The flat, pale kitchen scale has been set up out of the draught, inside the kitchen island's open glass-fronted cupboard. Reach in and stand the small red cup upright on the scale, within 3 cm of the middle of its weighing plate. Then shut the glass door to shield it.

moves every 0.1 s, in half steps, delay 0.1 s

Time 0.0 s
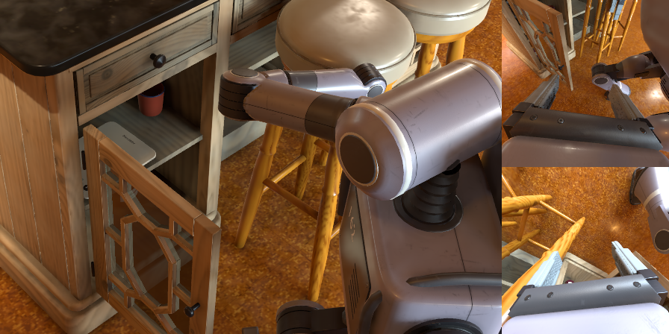C545 R580816579500600501500501400094e516749547 L523790435509553584598509484094e566804357

hold
R498502492
R497508478
R486514462500496498500
R472516453500488492500
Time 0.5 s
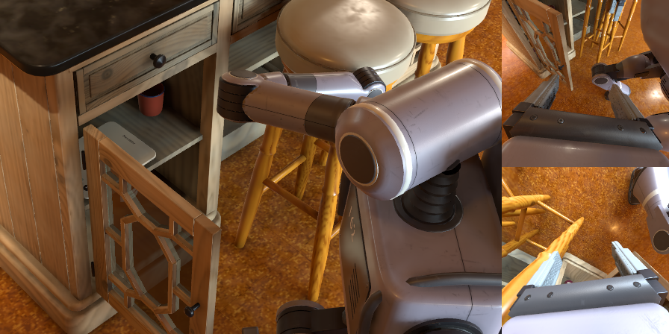C545 R579817576500600501500501400094e515749546 L523790435509553584598509484094e566804357

R446516458498472484500
R420514470496456474500
R404514479490448469500
R398514480486448470500
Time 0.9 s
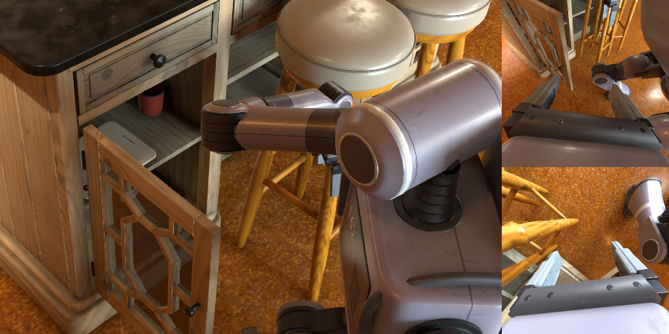C545 R566821568514599500524497403094e508748523 L523790435509553584598509484094e566804357

R399514476483450471500
R400514471481452474500
R400514471477454475500
R400514471473454476500
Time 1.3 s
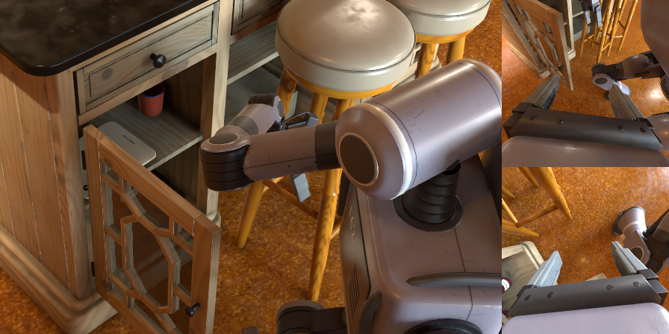C545 R546823563533594497552479417094e509747499 L523790435509553584598509484094e566804357

R400514469468456477500
R400512471464456478500
R411510481464454480500
R423506490466450486500
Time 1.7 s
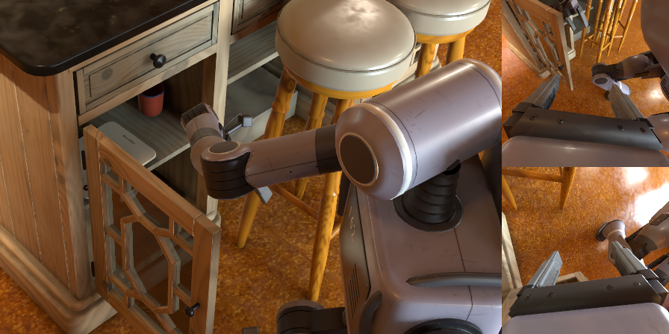C545 R525826557552585491569452446094e510749497 L523790435509553584598509484094e566804357

R439502505467448490500
R455498517469446491500
R468494529471442493500
R478490534474440496500
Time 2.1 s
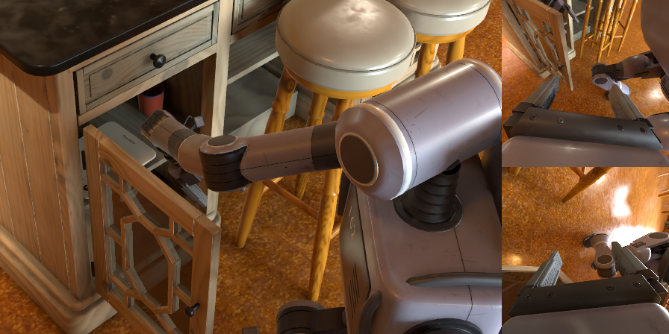C545 R511826558565576495576435494094e509753504 L523790435509553584598509484094e566804357

R487490540476440496500
R493490545478440495500
R495488547480440495500
R495486547480440493500
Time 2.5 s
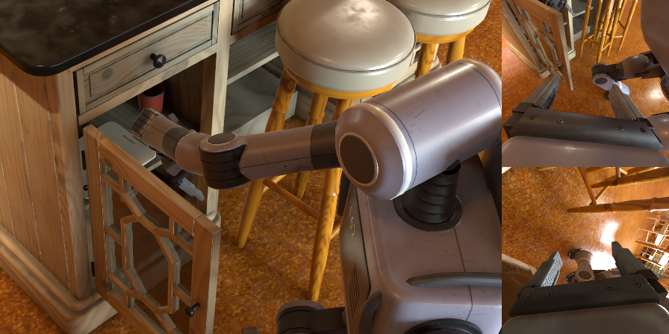C545 R508824567567573512565435538094e509753506 L523790435509553584598509484094e566804357

R493486547481440490500
R493488547481440490500
R491488546481438488500e497486497
R491488546482440486500e499486494
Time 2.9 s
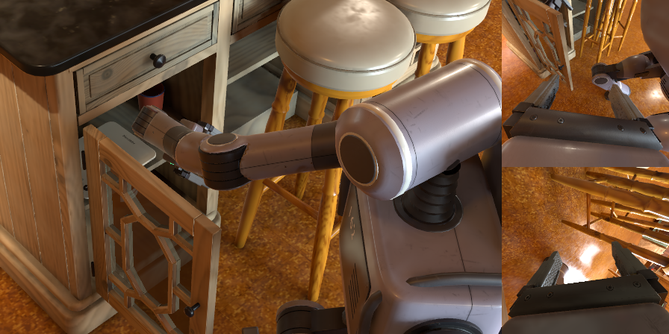C545 R507821577563572530536439571094e509752505 L523790435509553584598509484094e566804357

R491488548484440485500
R493488545484440483500
R490486542485440483500
R487488538485440481500
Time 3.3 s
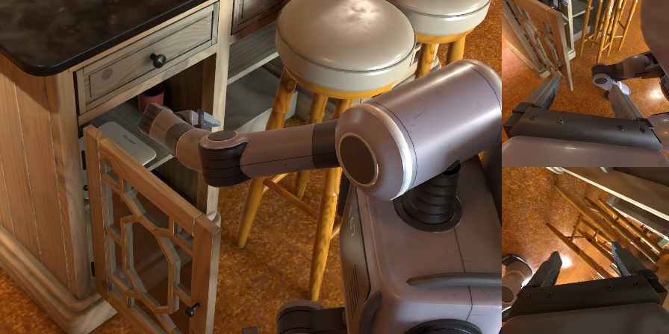C545 R505818586555570546499446584094e509750504 L523790435509553584598509484094e566804357

R484488537486440479500
R483490533488440478500
R480490528490440478500
R479490524492440475500
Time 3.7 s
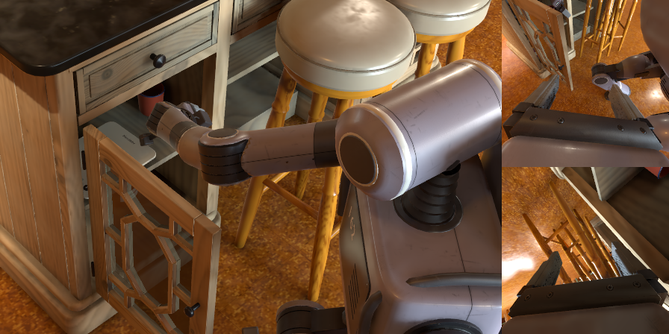C545 R502815594540568562449460576094e508747502 L523790435509553584598509484094e566804357

R476492520493442473500
R474492519495442472500
R473494517498442474500
R473492517500442473500
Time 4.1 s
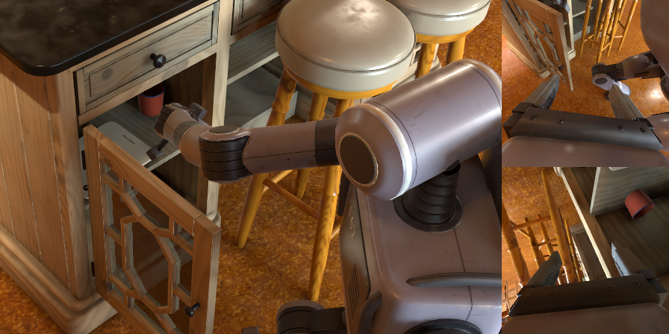C545 R496814599523564573415477548094e508744501 L523790435509553584598509484094e566804357

R475492515500444473500
R475492515501446473500
R478494512503456479500
R485498508502470485500
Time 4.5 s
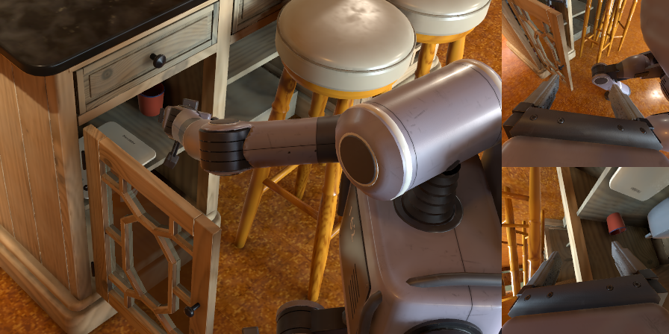C545 R491812602505561579401496509094e508740501 L523790435509553584598509484094e566804357

R493496504502484493500
hold
R500500500500500500500
hold
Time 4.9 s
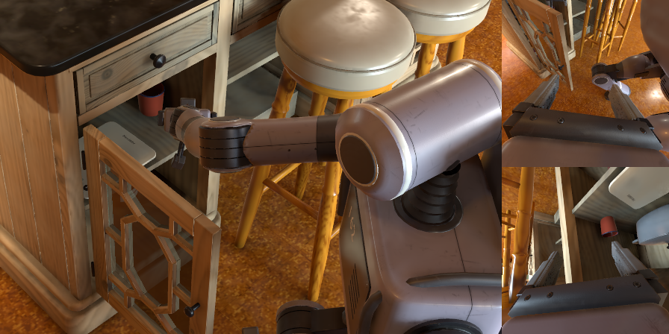C545 R489811603499560580400500499094e508739501 L523790435509553584598509484094e566804357

hold
R500506500 L500506500
R500520500e500518502 L500520500e502518500
R500536500e500534502 L500536500e500536500
R500544500e500542500 L500542500e498544500
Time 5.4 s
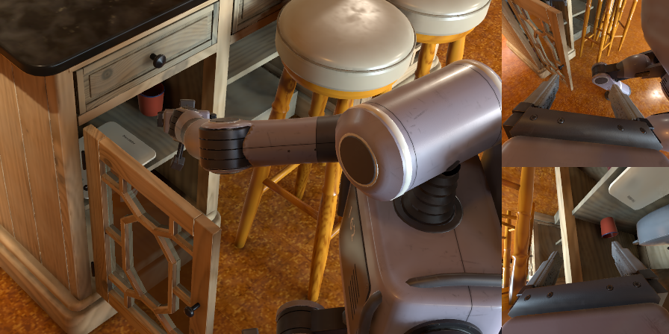C545 R489812603499560580400500499094e508740502 L523791435509553584598509484094e566805357

R500538502e500538500 L500538500e496542501
R500526502e500526500 L500526500e496530501
Re500510500
hold
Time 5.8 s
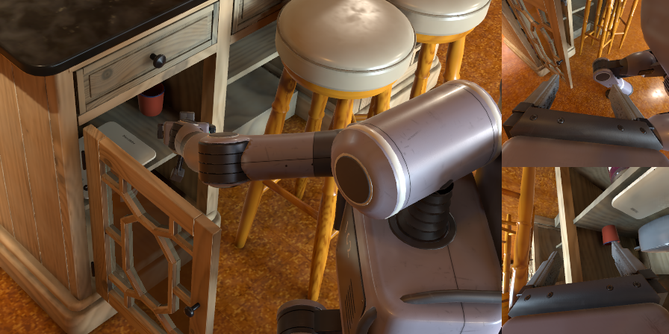C545 R489822603500560580400500499094e508748502 L523800435509553584598509484094e566814357

hold
hold
hold
R496504509500496500477
R489510523502490500500
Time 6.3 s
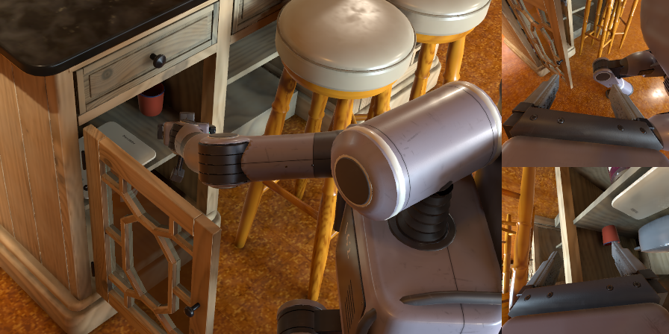C545 R489821603500560580400500499094e508748502 L523800435509553584598509484094e566814357

R479518547504480501500
R468524564507472502500
R465530575509468502500
R461530576509466502500
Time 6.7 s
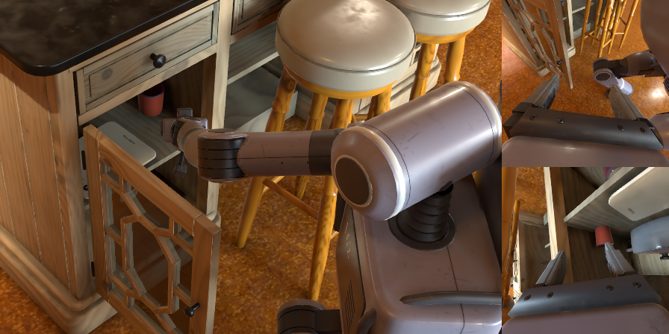C545 R485825612489557581401500486071e507753510 L523800435509553584598509484094e566814357

R463530573507470504500
R465528568505476505500
R466528564505480503500
R465526558505482503500
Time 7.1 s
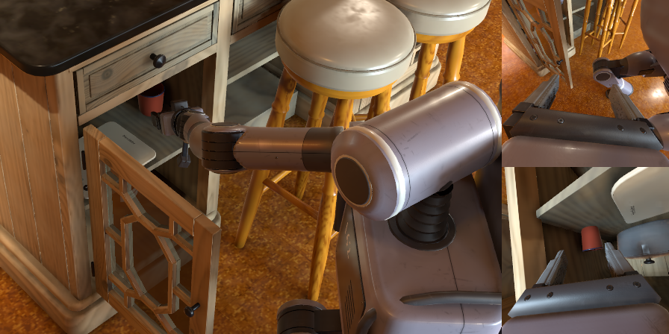C545 R478831628471553580406500465071e510763526 L523800435509553584598509484094e566814357

R472522546504488501500
R482514533502492501500
R490506517
hold
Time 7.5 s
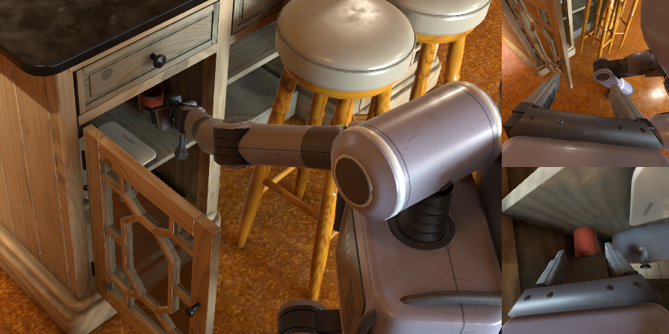C545 R472836638463550578410501457071e515771538 L523800435509553584598509484094e566814357

hold
R500500500
R499500502
R494504510
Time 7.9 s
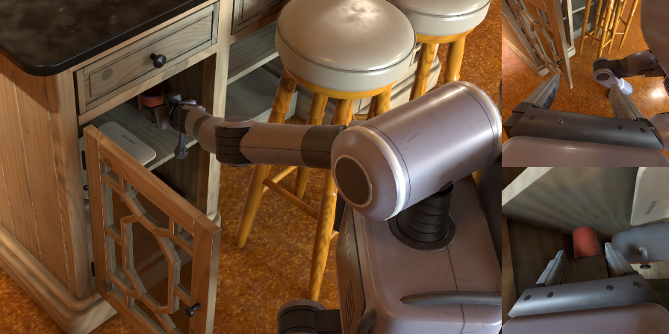C545 R471836639462550578410500456071e515771539 L523800435509553584598509484094e566814357

R493508520
R490508527
R489508530
R489506523
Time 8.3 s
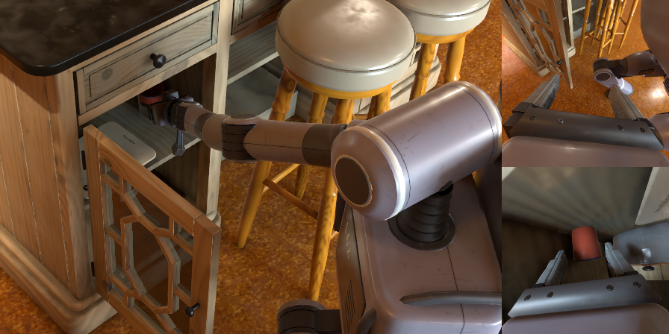C545 R470838642462550578410500456071e518773544 L523800435509553584598509484094e566814357

R492504518
R492500516
R492500516
R493500514
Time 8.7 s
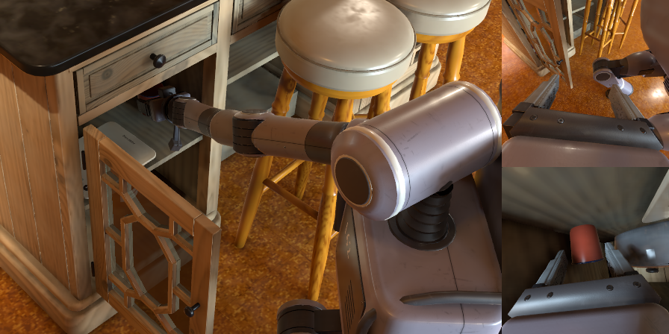C545 R468839647462550578410500456071e524776551 L523800435509553584598509484094e566814357

R494500510
R497500505
R499500502
hold
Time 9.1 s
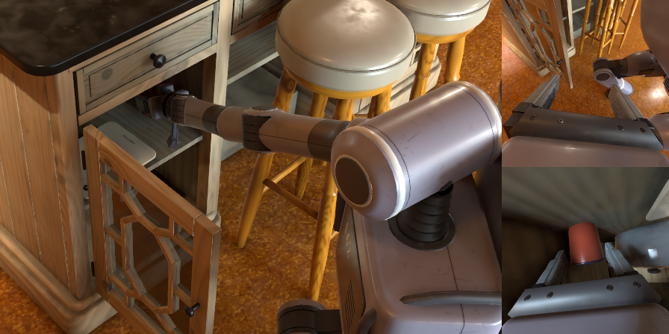C545 R467839649462550578410500456071e529778556 L523800435509553584598509484094e566814357

hold
R500500500500500502460
R500500500500500502460
R500502500500500500460
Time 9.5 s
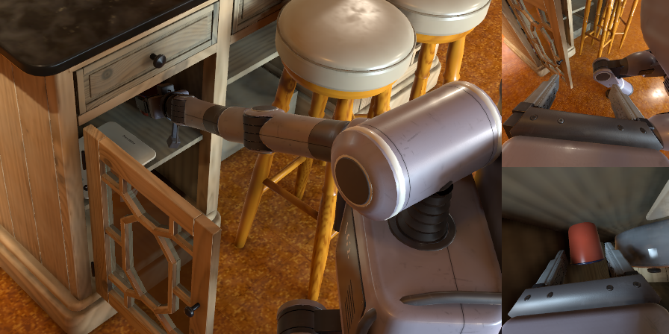C545 R467839649462550578410500456071e529779557 L523800435509553584598509484094e566814357

hold
R500500500500500500460
R500500500500500500490
R500500500500500500490
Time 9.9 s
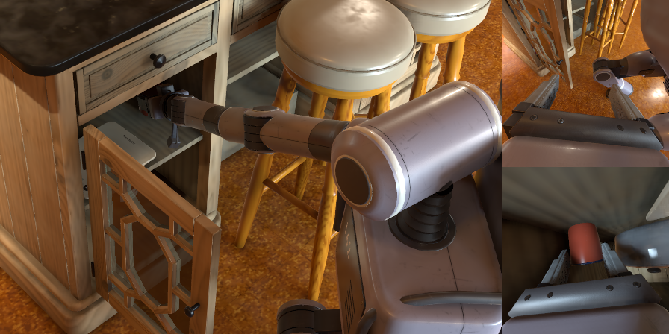C545 R467839649462550578410500456060e529779557 L523800435509553584598509484094e566814357

R501496498500500500490
R502494493
R501492485500498500500
R503494481
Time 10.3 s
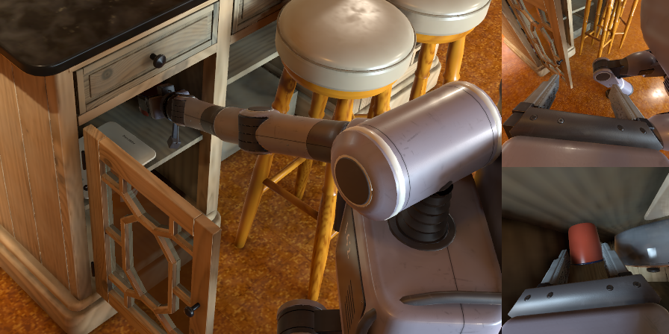C545 R467838648462550578410500456060e527777554 L523800435509553584598509484094e566814357

R504494474500498500500
R503496472500496500500
R502496475502496500500
R501496479
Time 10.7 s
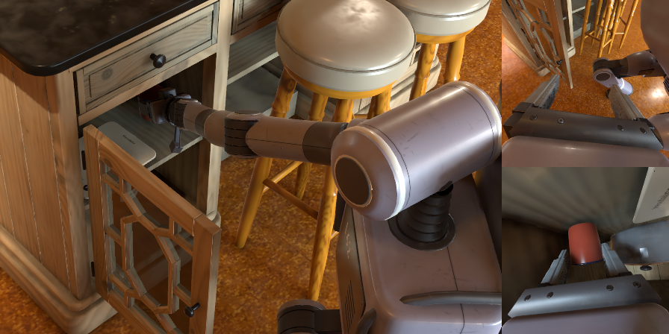C545 R468837643460550577411500454060e520773546 L523800435509553584598509484094e566814357

R501498487500498500500
hold
hold
hold
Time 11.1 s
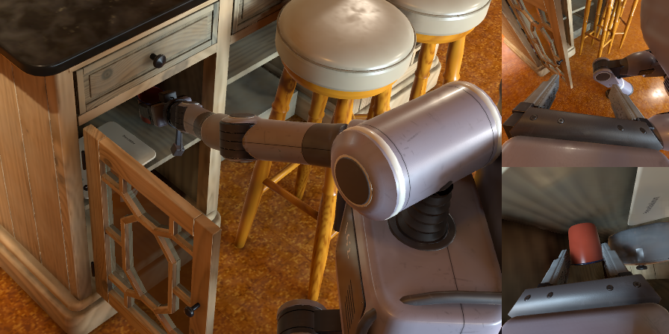C545 R468837641459550576412500452060e517772543 L523800435509553584598509484094e566814357

R497492495
R493486487500496500500
R484476477500492500500
R481472472500492500500
R473476459500490500500
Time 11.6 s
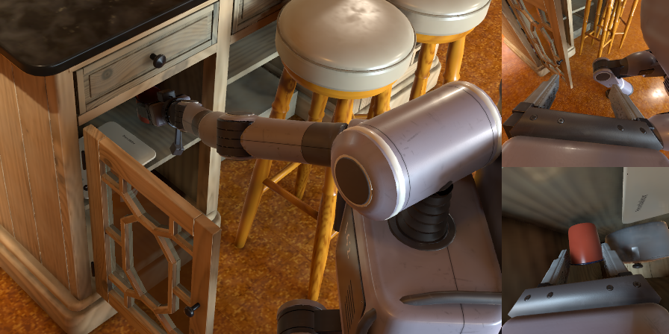C545 R467834638457550575413500450060e515769541 L523800435509553584598509484094e566814357

R469488448500486500500
R462494439502482500500
R457496434502480500500
R456498431500480500500e488490462
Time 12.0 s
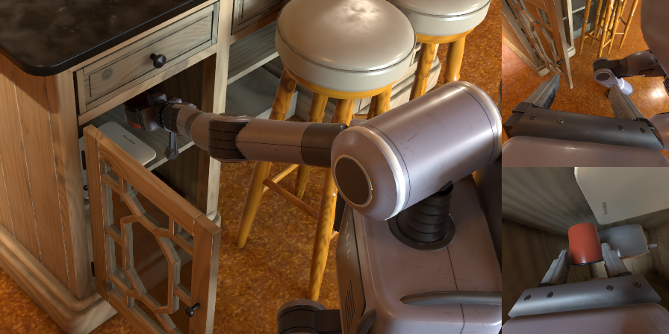C545 R461831630451550571418500443060e512764533 L523800435509553584598509484094e566814357

R458498430500480500500e489488466
R456498431500478502500
R459500434500480502500
R466502445500484500500
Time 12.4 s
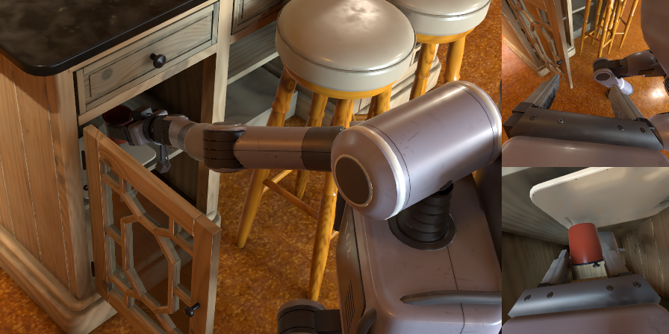C545 R452830615441550563427500431060e509763525 L523800435509553584598509484094e566814357

R473504457500488500500
R483508473500492500500
R493512487500496500500
R500514498
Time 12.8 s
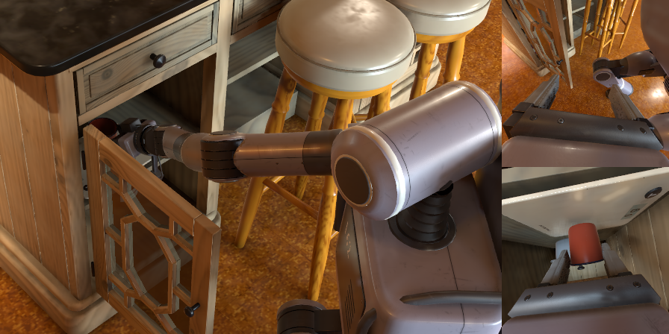C545 R444832603434550556436500423060e509764520 L523800435509553584598509484094e566814357

R500512500500500500534
hold
R500500500
hold
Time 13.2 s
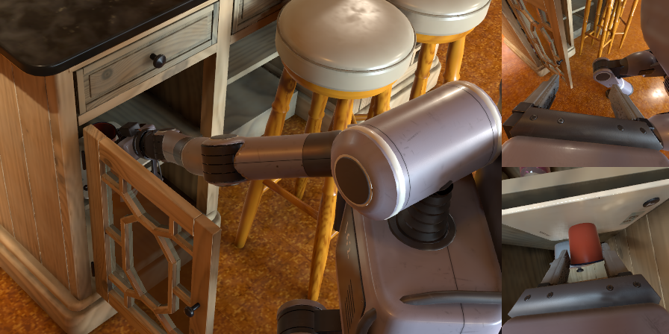C545 R444834603433550555436500423060e510766520 L523800435509553584598509484094e566814357

hold
hold
R501500498
R510498491
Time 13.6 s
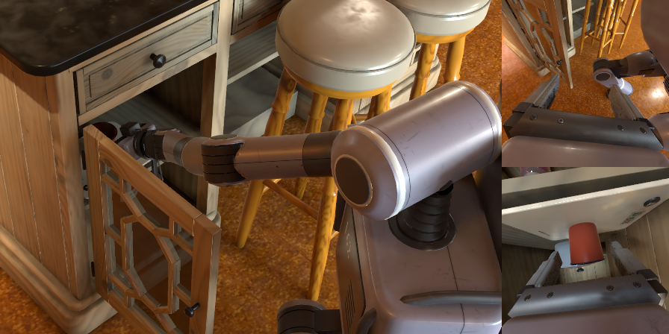C545 R444834603433550555436500423094e510766520 L523800435509553584598509484094e566814357

R522494482
R539488468e492478459
R551482456
R557472447497498497500
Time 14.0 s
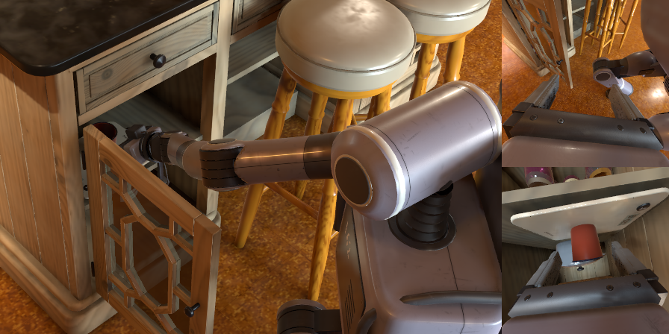C545 R449833599433550555436500423094e509763514 L523800435509553584598509484094e566814357

R556458443494494493500
R541436442488488484500
R523422443484482477500e503362495
R512418448481480474500
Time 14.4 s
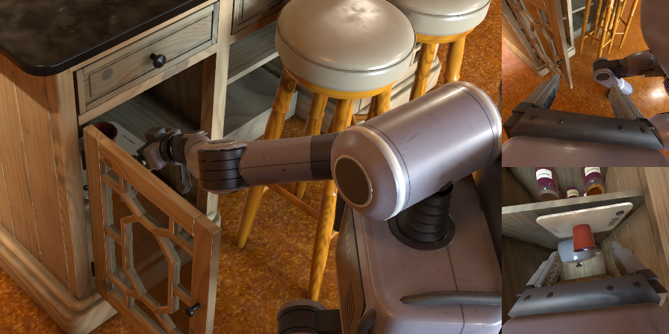C545 R459825589434554552439500421094e508750503 L523800435509553584598509484094e566814357

R509426452483480473500
R508442465489486480500
R505462480493492487500
R502484491496496493500
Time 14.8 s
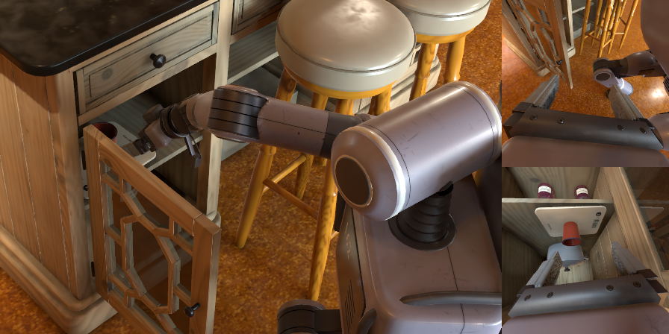C545 R462808578439571535450500413094e512723505 L523800435509553584598509484094e566814357

hold
hold
hold
R503494495500494498460
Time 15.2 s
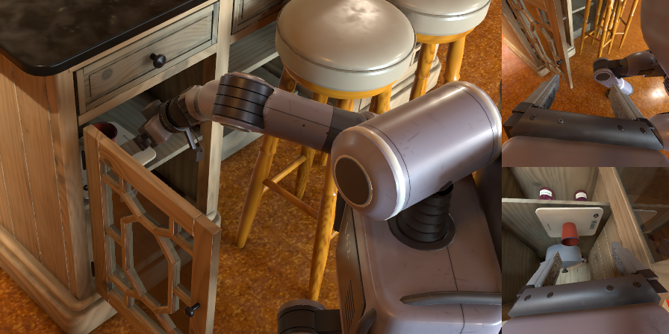C545 R463806577441574533452500413094e513719506 L523800435509553584598509484094e566814357

R508486490500488498460
R512472483499480496460
R517462475500470494500e520458505
R521456470502464491500e526452506
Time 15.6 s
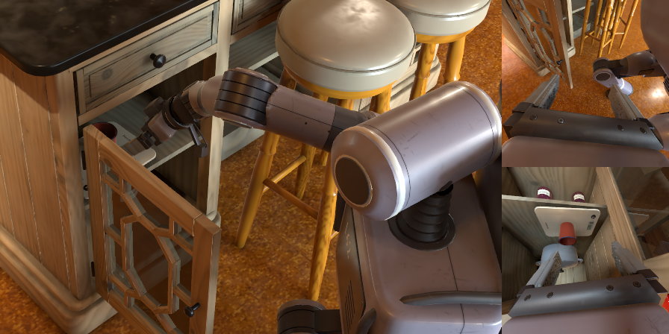C545 R464803575440575528459501409094e515716506 L523800435509553584598509484094e566814357

R525454469502462491460
R525452469502462491460
R523452468502462491460
R520456464502462491460
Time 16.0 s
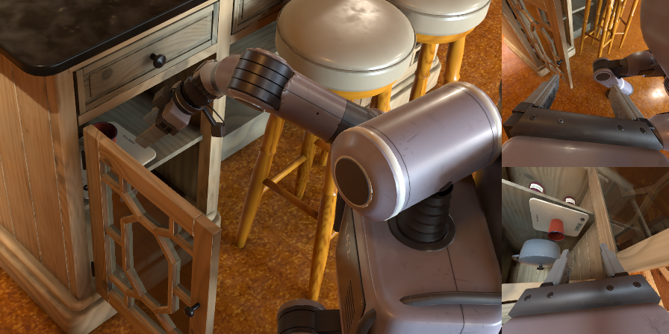C545 R469793568439579512485504401054e520706506 L523800435509553584598509484094e566814357

R517458459500462494500
R510460448500462498463e524472490
R503464439500462500500e524474488
R495470429496462501500
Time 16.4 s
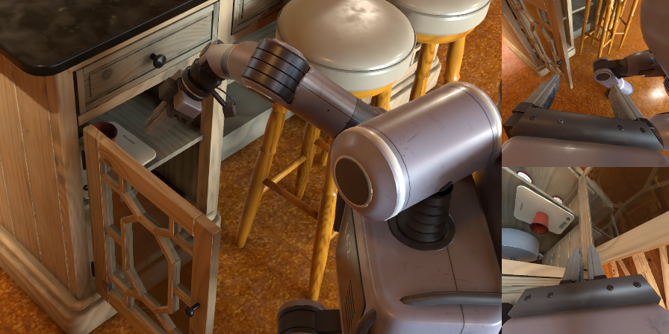C545 R473784559442581496514505401014e526700504 L523800435509553584598509484094e566814357

R487474421495462503500
R484476418493462504500
R483476416491462504500
R483480414490462502500e510492491
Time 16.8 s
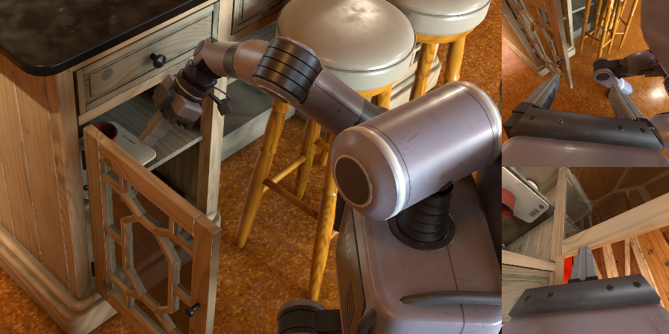C545 R471778545444580480538504408000e529697499 L523800435509553584598509484094e566814357

R483490414492462500500e504498493
R476518419493464496500e486516495
R472548429495470489500e468536498
R474560447499478486500
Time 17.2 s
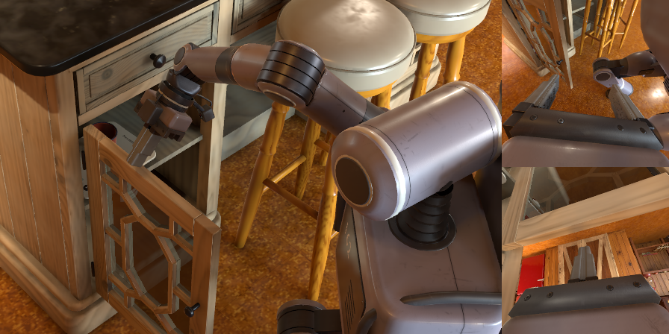C545 R466777524453578459565498424000e529697497 L523800435509553584598509484094e566814357

R478558462501486487500
R481554474501490487500
R485546481501492489500
R502530501503496495500
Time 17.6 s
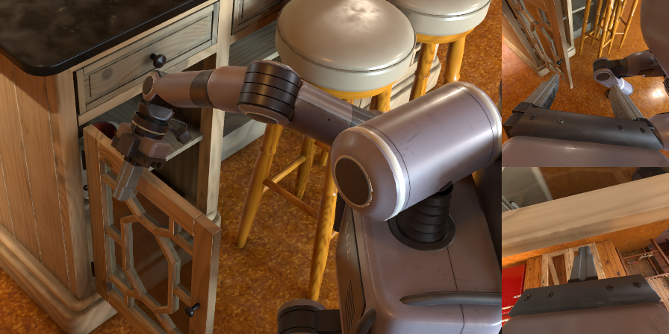C545 R461789515468582453573491433000e522707497 L523800435509553584598509484094e566814357

R522516521501498498500
R531506532501506498500
R532502531501514498500
R531498527501522496500e513480501
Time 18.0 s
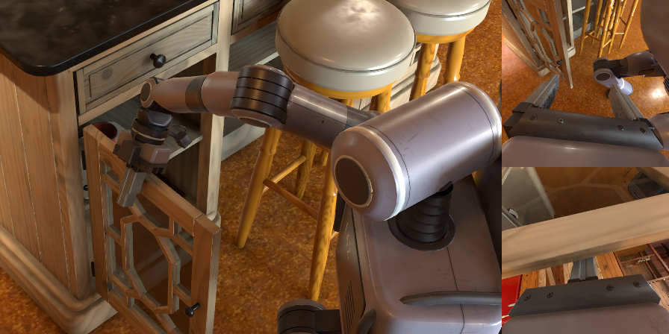C545 R464794518471584454573489433000e521708498 L523800435509553584598509484094e566814357

R532500529500526494500
R528500530499528496500
R527500533499528496500
R528502536499528496500
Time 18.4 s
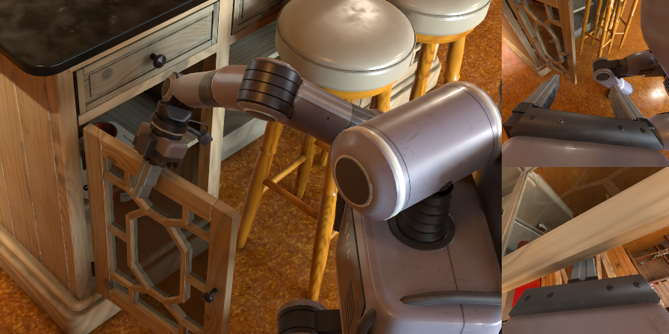C545 R470793524465585460560487421000e523705498 L523800435509553584598509484094e566814357

R528502536500526498500
R527500541498526500500
R524498546498528500500
R523500552499528502500
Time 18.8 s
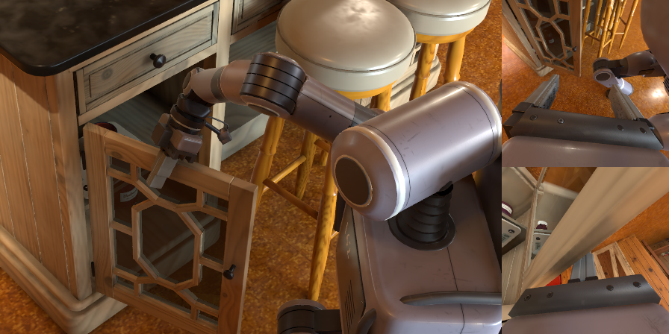C545 R476794532459585466543485411000e524703499 L523800435509553584598509484094e566814357

R520500557499528502500
R517502562499526504500e499492537
R514500565500526506500e500492543
R510500572500526510500
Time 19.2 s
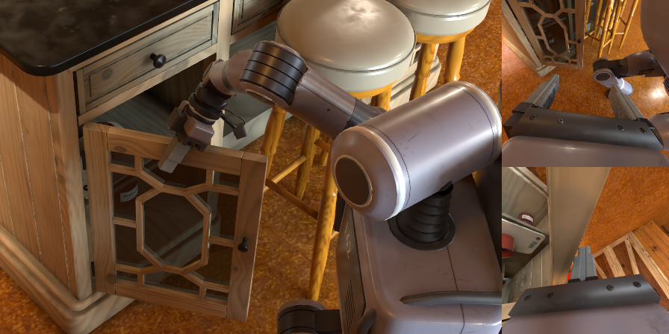C545 R481794544451583475524485404000e524701505 L523800435509553584598509484094e566814357

R502498574501524512500
R498500575503522514500
R492500574506520515500
R488500567506518517500e498506542
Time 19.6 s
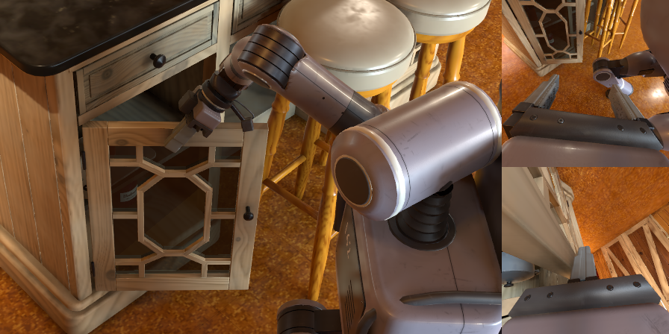C545 R482793560441579485507487401000e523702515 L523800435509553584598509484094e566814357

R486498559508516517500e499506537
R485498547508514517500
R484498543510512514500
R484500537509508512500
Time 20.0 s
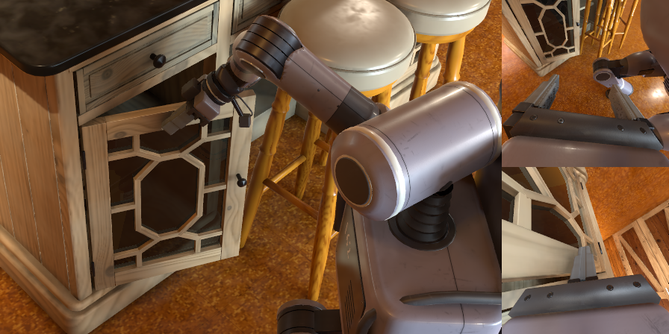C545 R480793572430572497497493400000e523703522 L523800435509553584598509484094e566814357

R483498533509506512500
R485498531511506512500
R486498526511506510500
R487500522508506508500
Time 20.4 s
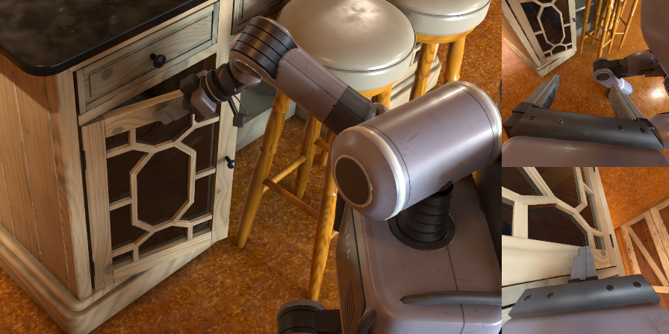C545 R476793580424565506492500400000e521706525 L523800435509553584598509484094e566814357

R486500520508506508500e496508507
R488500517508504508500
R489498515508502506500
R489500515508502506500
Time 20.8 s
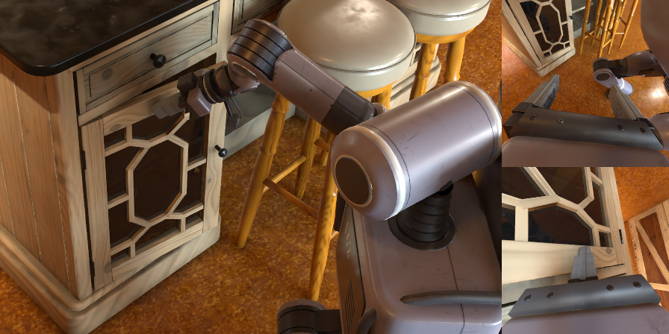C545 R474793584421560513488506401000e520708526 L523800435509553584598509484094e566814357

R489500515508504506500
R491500513507502504500
R492498508507502502500
R494500508505502503500
